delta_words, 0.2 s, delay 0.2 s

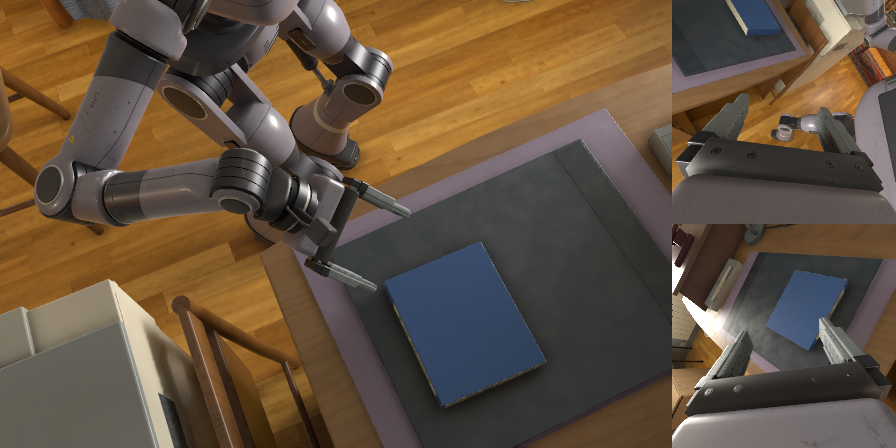R -4 830 341, 75 64 -15, -44 32 -84, 94. L 180 792 783, -45 57 -69, -89 -31 32, 94. Camera 1783, -7 91 41, 100 8 0

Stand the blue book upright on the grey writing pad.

R right 43 down 63 near 17 tipnear 5 ccw 15 tipleft 4 L right 0
